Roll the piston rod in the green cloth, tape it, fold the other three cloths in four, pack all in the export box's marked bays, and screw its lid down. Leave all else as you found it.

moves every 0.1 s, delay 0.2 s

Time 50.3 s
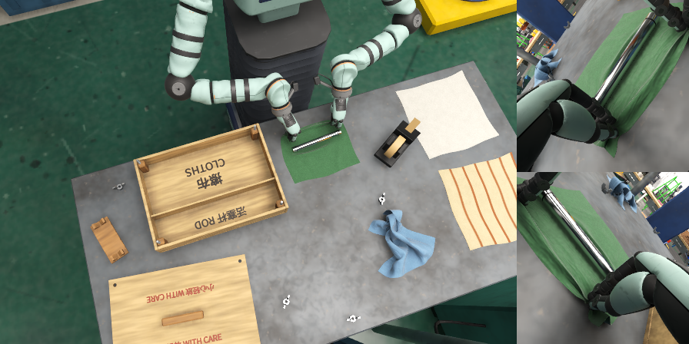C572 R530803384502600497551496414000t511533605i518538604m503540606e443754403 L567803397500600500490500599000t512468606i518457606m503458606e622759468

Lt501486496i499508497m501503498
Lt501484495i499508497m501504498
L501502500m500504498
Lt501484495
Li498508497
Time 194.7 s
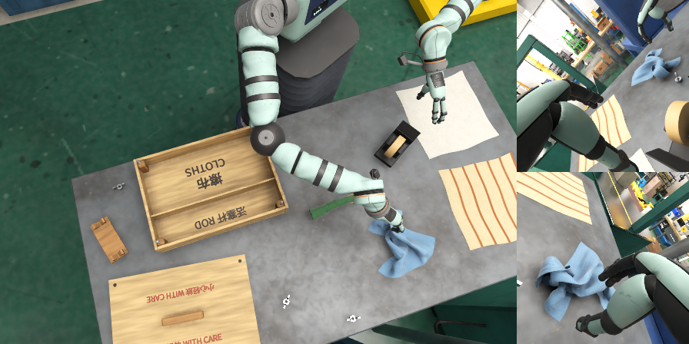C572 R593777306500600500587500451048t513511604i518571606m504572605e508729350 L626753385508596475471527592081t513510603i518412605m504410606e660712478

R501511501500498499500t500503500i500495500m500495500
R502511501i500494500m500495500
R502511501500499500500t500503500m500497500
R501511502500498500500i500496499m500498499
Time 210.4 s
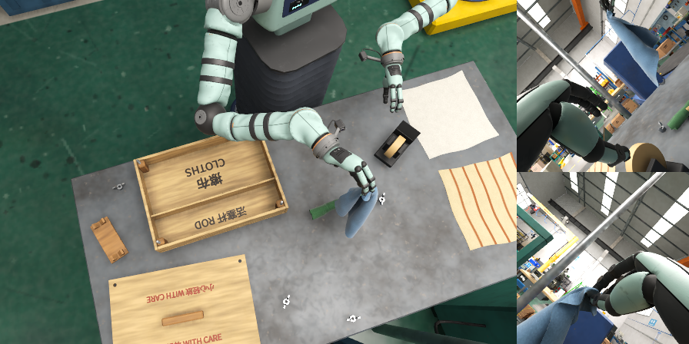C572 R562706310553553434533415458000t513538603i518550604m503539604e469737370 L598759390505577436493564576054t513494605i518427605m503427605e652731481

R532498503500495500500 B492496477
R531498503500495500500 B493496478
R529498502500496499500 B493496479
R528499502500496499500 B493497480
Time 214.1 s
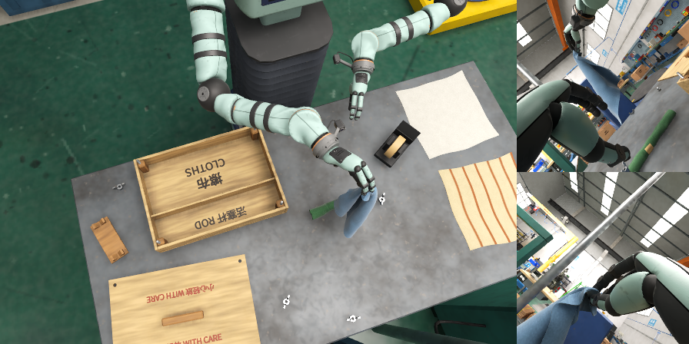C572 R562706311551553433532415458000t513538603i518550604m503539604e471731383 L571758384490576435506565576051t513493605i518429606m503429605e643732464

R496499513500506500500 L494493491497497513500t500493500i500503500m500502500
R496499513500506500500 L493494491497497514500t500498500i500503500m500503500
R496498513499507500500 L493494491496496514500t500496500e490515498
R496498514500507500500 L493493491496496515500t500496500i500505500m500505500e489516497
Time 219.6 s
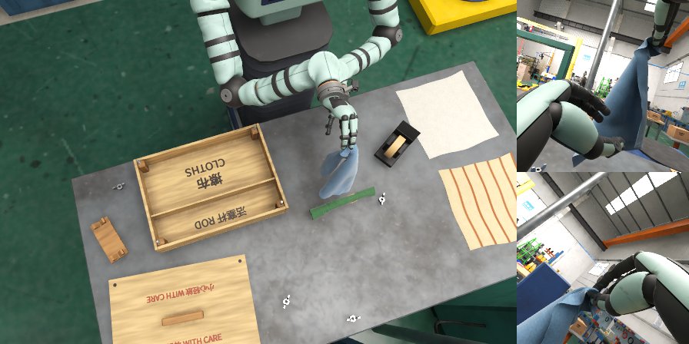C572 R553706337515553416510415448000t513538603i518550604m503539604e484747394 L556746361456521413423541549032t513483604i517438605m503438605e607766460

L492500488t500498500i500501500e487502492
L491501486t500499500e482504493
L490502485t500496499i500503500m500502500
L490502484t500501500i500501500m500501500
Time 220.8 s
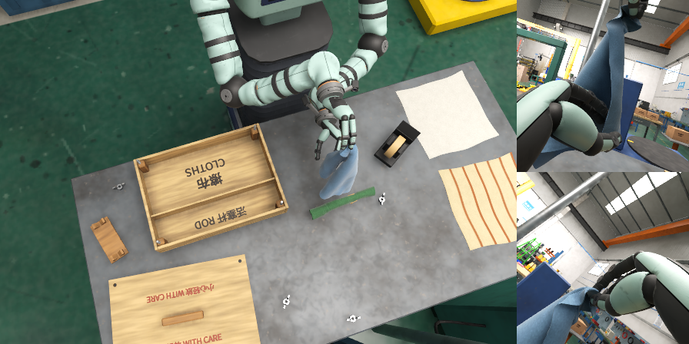C572 R553706337515553416510415448000t513538603i518550604m503539604e484747394 L546749343456521412423542548021t513476604i518444605m503441605e593764448

Li500499500
hold
Lt500501500
hold
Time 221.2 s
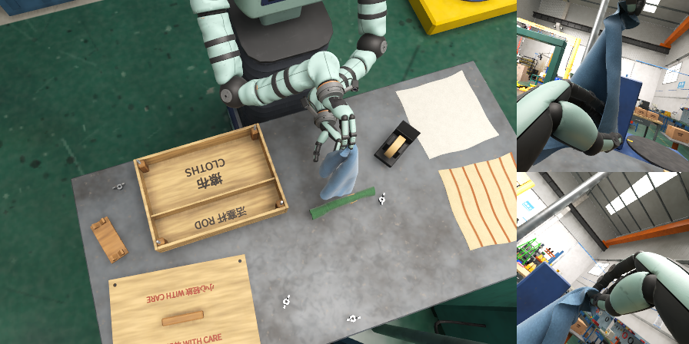C572 R553706337515553416510415448000t513538603i518550604m503539604e484747394 L546749342456521413423542548023t513478605i518443605m504442605e593764448

hold
hold
hold
hold
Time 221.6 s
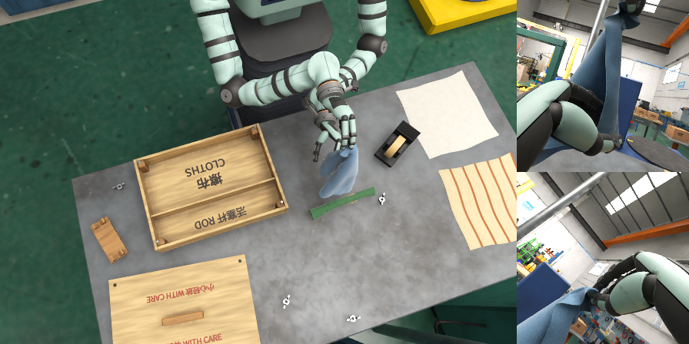C572 R553706337515553416510415448000t513538603i518550604m503539604e484747394 L546749342456521413423542548024t513479605i518443605m504442605e593764448

L500499501
hold
hold
hold
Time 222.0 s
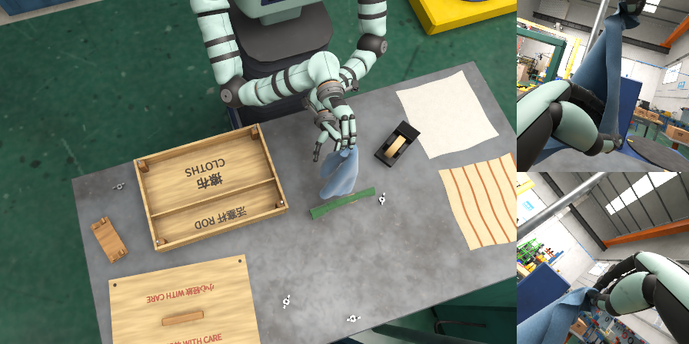C572 R553706337515553416510415448000t513538603i518550604m503539604e484747394 L546750342456521413423542548024t513479605i518443605m504442605e593764448

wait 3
Lt500495500i500503501m500503501
Lt500494500i500504501m500504501
Li500505500m500504500
Lt500495500i500507500m500506500
Lt500495500i500507500m500506500
Lt500495500i500506500
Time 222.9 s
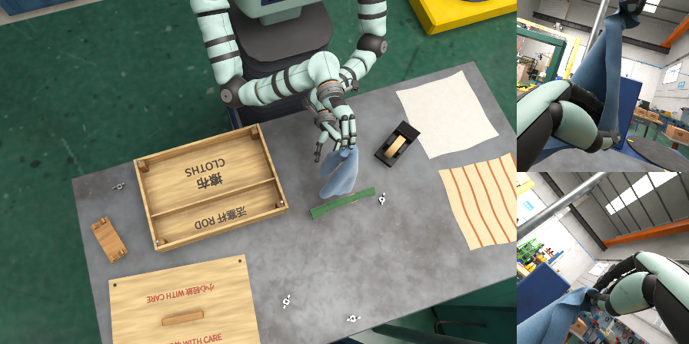C572 R553706337515553416510415448000t513538603i518550604m503539604e484747394 L546750342456521413423542548015t513474605i518447606m504446605e593764448

Lt500495500i500508500m500506500
Lt500495500i500507499m500506500
Lt500495500i500507499m500506500
Lt500494500i500506498m500506500
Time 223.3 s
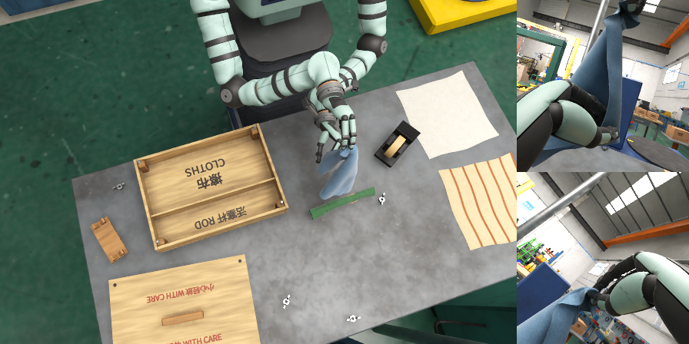C572 R553706337515553416510415448000t513538603i518550604m503539604e484747394 L546750342456521413423542548001t513468605i518455606m504453606e593764448

Lt500493499i500506498m500506499
Lt500492499i500504499
Lt500490497i499506498m500503498
Lt501485496i498508497m500504498
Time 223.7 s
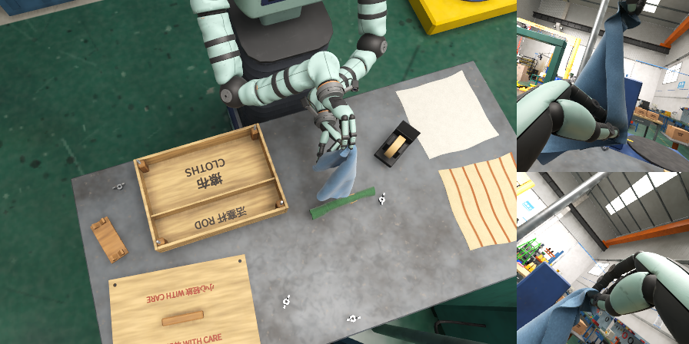C572 R553706337515553416510415448000t513538603i518550604m503539604e484747394 L546750342456521413423542548000t513468606i518458605m503458606e593764448

Lt501483495i498511496m500506498
hold
hold
hold
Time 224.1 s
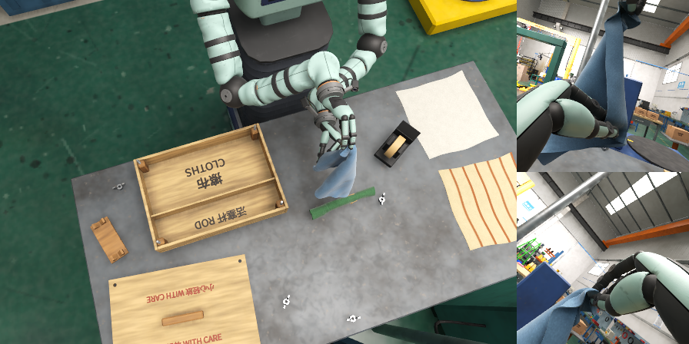C572 R553706337515553416510415448000t513538603i518550604m503539604e484747394 L546750342456521413423542548000t512467606i518458606m503459606e593764448

Lt501484495
hold
hold
hold
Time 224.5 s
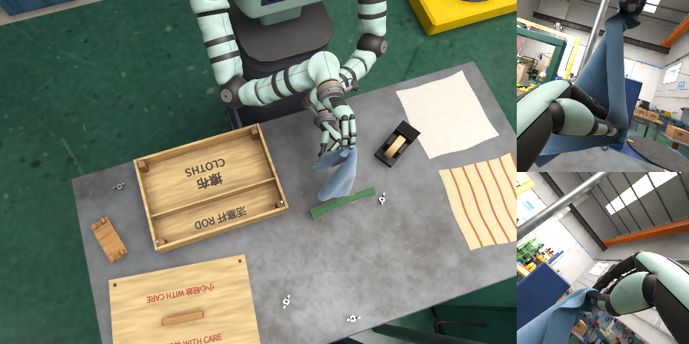C572 R553706337515553416510415448000t513538603i518550604m503539604e484747394 L546750342456521413423542548000t513466606i519457606m503460606e593764448

hold
hold
hold
R498500502500499500500 L503497506501500497500
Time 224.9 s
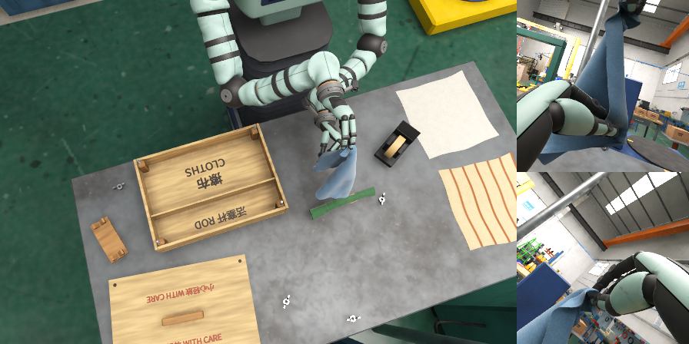C572 R553706337515553416510415448000t513538603i518550604m503539604e484747394 L546750342456521413423542548000t513466606i519457606m503460606e593764448

R495501503501498500500 L506496511501499494500e511499503
R493503505502497500500 L508495516501498492500
R491505506502496500500 L511493520502498489500
R490506505502496500500 L512493521503499488500
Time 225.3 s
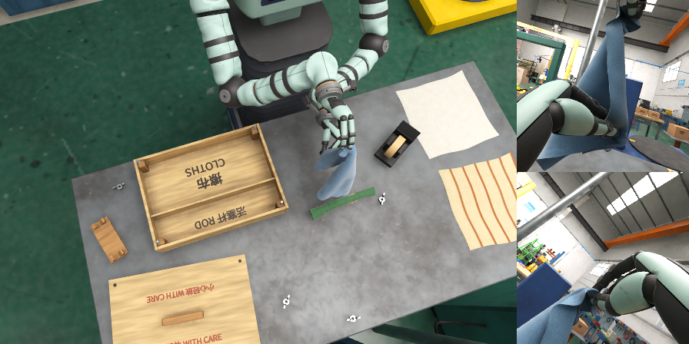C572 R552707337517554417511416447000t513538603i518550604m503539604e482748395 L548749345458524412425546548000t513466606i519457606m503460606e597764450

R490506505502496501500 L512492520502499487500
R490506506502496501500 L514491517502499486500e522494505
R491508506503496501500 L516490513504500486500
R492509505503496501500 L517489510504501485500
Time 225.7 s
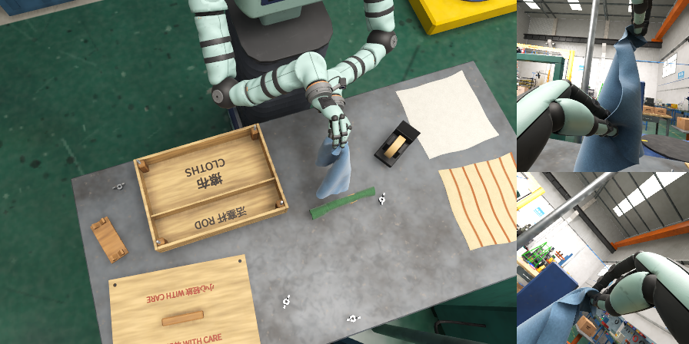C572 R548710339522557420515418446000t513538603i518550604m503539604e476751396 L553747354466535413434557549000t513466606i519457606m503460606e606764454

R492510506503497501500 L517488508504501485500
R492509506503497501500 L518487506505501485500
R492509505503496501500 L518488505505502485500e526479496
R492509505503496501500e486503501 L517488504504502485500e527476496
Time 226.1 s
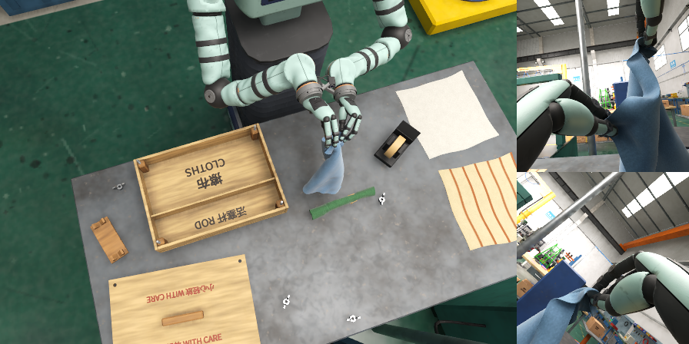C572 R544715341525560424519420443000t513538603i518550604m503539604e471754398 L561743358474548416449567554000t512465606i519457606m503460606e616758454

R492510505503497501500e487503502 L517487504505502486500
R493510506503497501500e488503503 L518487504505502486500
R493510506504497501500 L518487504505502485500
R493509506504497502500 L517488504505502485500
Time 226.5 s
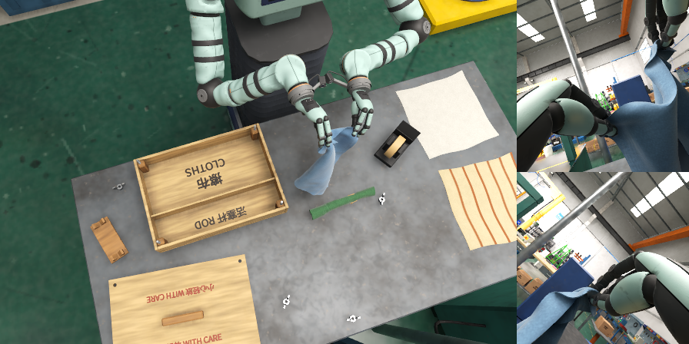C572 R541720343528564429524423440000t513538603i518550604m503539604e465756399 L570738360483559421466572560000t512465606i519457606m503460606e627747453

R492509505503497502500 L517488504505502485500
R492510505503497501500 L517488504505502485500
R493510505503497501500 L516488503505502486500
R495506505502497501500 L512490503503501490500
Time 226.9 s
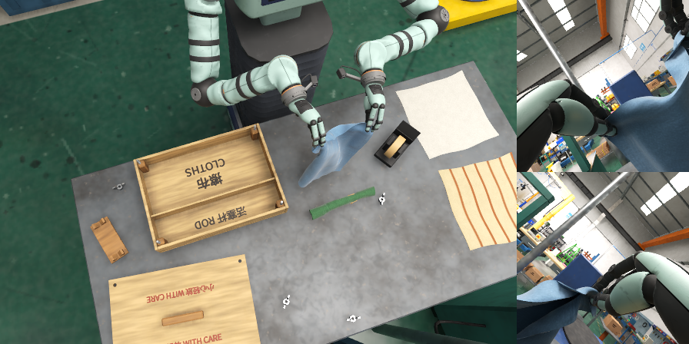C572 R538726346530569434529428437000t513538603i518550604m503539604e460758401 L579733362497568427487573568000t512465606i519457606m502460606e636736454

R496503503501498500500 L508494503502501494500e508485502
L504497502501500497500e504490500
L500498501e501496499
Le500500499
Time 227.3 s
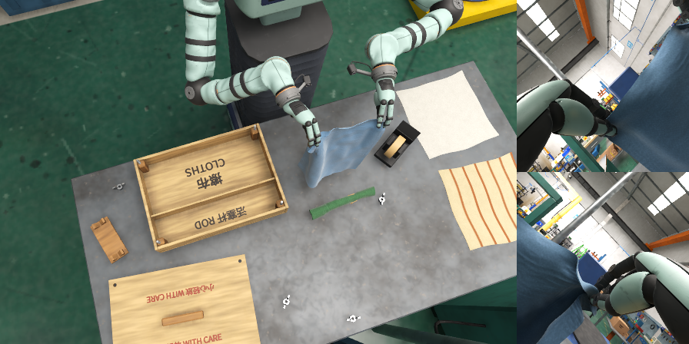C572 R536728347531570436531429437000t513538603i518550604m503539604e456758402 L583731362504571429496571570000t512465606i519457606m502460606e640729454

hold
hold
hold
hold
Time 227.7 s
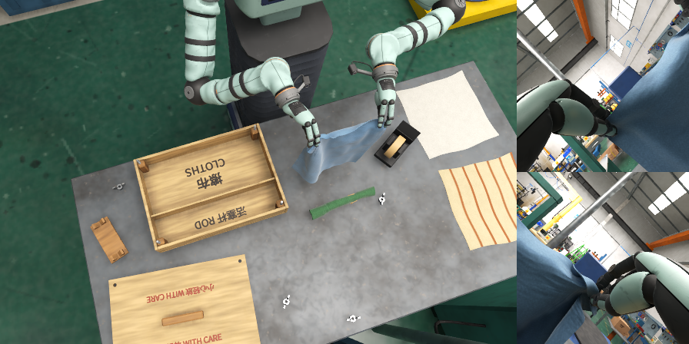C572 R536728347531570436531429437000t513538603i518550604m503539604e457758402 L583731362504571429496571570000t512465606i519457606m502460606e640729454

hold
hold
hold
hold
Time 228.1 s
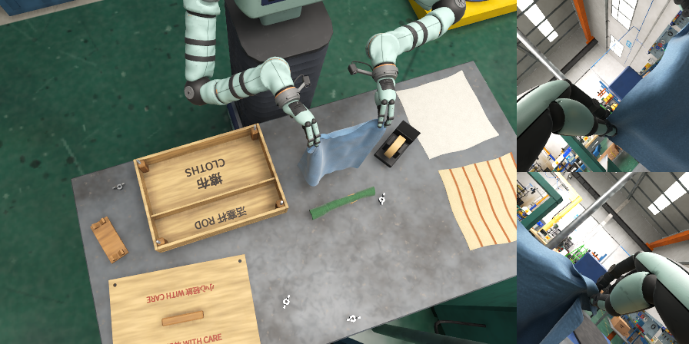C572 R536728347532570436531429437000t513538603i518550604m503539604e457758402 L583731362504571429496571570000t512465606i519457606m502460606e640729454

hold
hold
hold
hold
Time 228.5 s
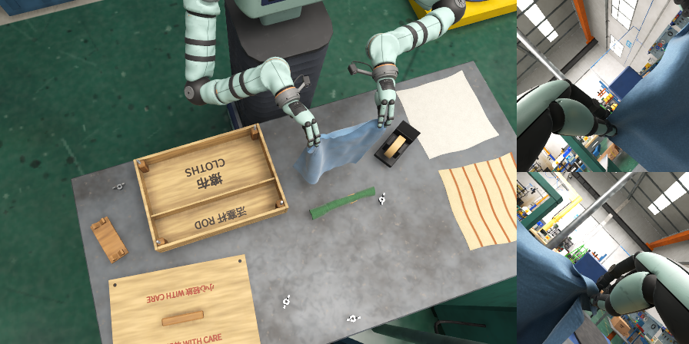C572 R536728347531570436531429437000t513538603i518550604m503539604e457758402 L583731362504571429496571570000t512465606i519457606m502460606e640729454

hold
hold
hold
hold
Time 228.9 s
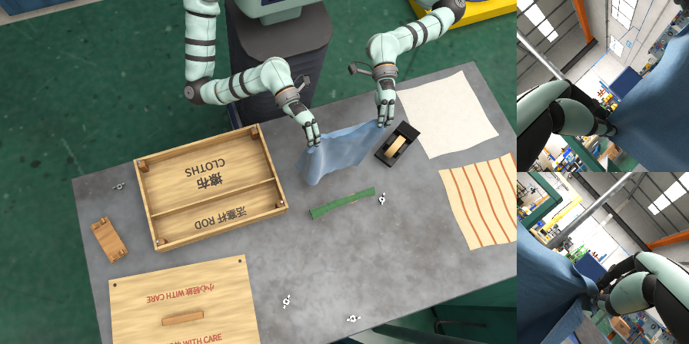C572 R536728347532570436531429437000t513538603i518550604m503539604e457758402 L583731362504571429496571570000t512465606i519457606m502460606e640729454

hold
hold
hold
hold
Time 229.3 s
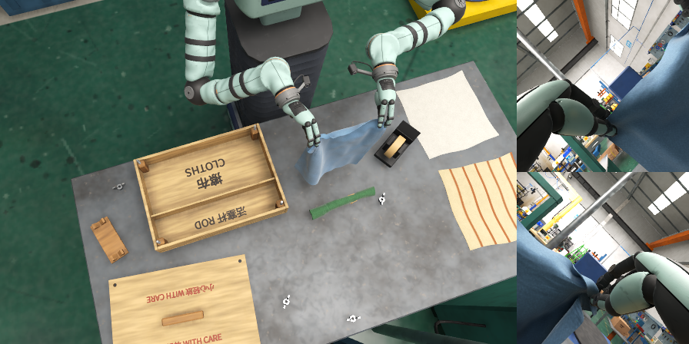C572 R536728347531570436531429437000t513538603i518550604m503539604e457758402 L583731362504571429496571570000t512465606i519457606m502460606e640729454

hold
hold
hold
hold
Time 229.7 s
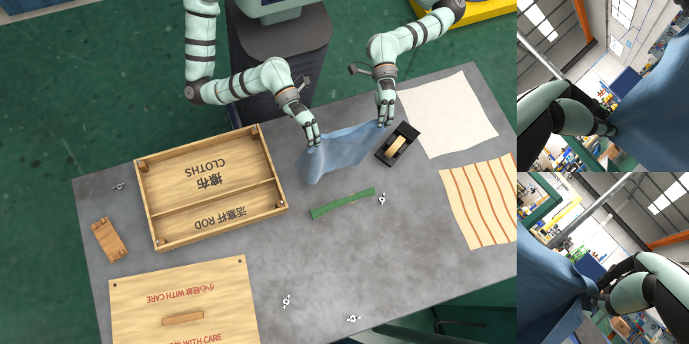C572 R536728347531570436531429437000t513538603i518550604m503539604e457758402 L583731362504571429496571570000t512465606i519457606m502460606e640729454

hold
hold
hold
hold
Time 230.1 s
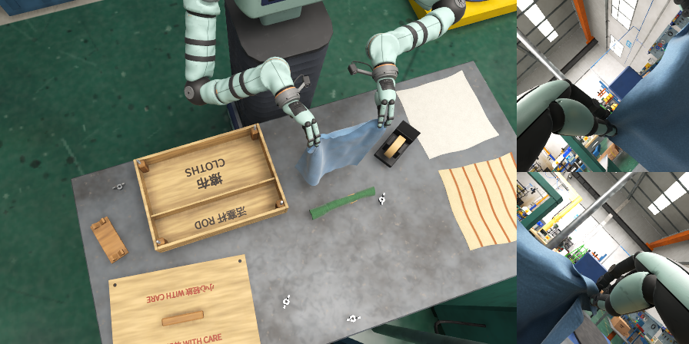C572 R536728347532570436531429437000t513538603i518550604m503539604e457758402 L583731362504571429496571570000t512465606i519457606m502460606e640729454

hold
hold
hold
hold
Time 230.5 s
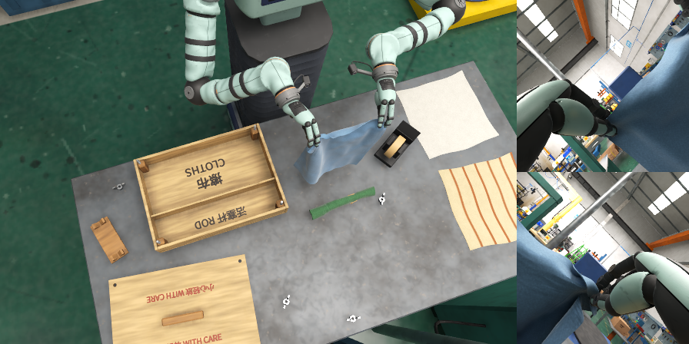C572 R536728347531570436531429437000t513538603i518550604m503539604e457758402 L583731362504571429496571570000t512465606i519457606m502460606e640729454

hold
hold
hold
R499500500501497501500 L501499499501500500500
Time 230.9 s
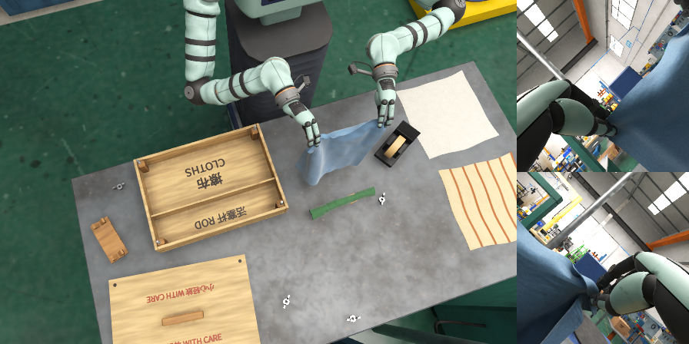C572 R536728347532570436531429437000t513538603i518550604m503539604e457758402 L583731362504571429496571570000t512465606i519457606m502460606e640729454

R500502498503494502500 L502500498
R500503495504490504500 L503501497502499500500
R500504493505487504500 L504503496503499500500
R500505493505486504500 L504503495503499500500
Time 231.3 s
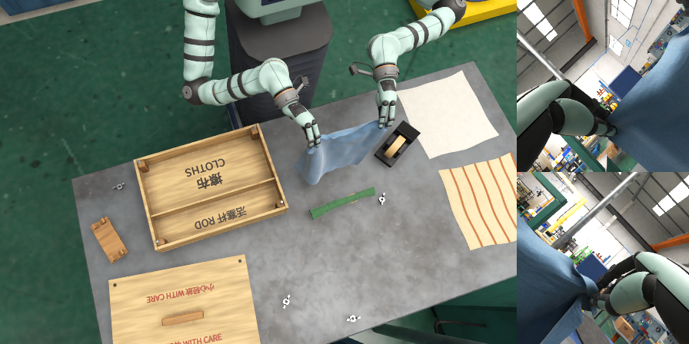C572 R537729346534573441537432437000t513538603i518550604m503539604e453755400 L584732361504571430496570571000t512465606i519457606m502460606e640728454

R500505493505486505500 L505503495503498500500
R500505493506486505500 L505502495504498500500
R500504493506485504500 L505502495504498500500
R500505493506485504500 L505503496503499500500
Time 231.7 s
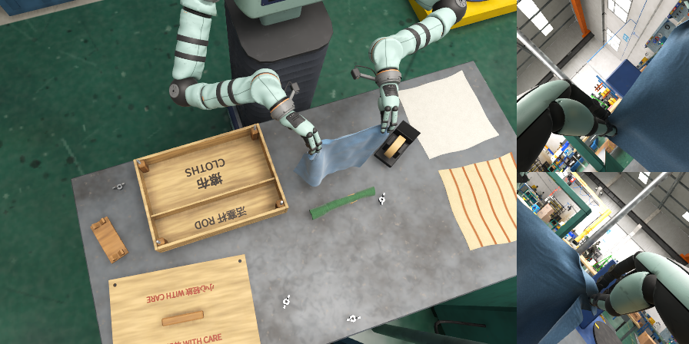C572 R537733343539580454554440442000t513538603i518550604m503539604e445747395 L586734359505575434494566575000t512465606i519457606m502460606e639727453

R500504493505487504500 L505503496503499500500
R501502495504490503500 L504501497502499500500
R500501498502494502500e496486494 L502500499501499500500
R500500500501497501500
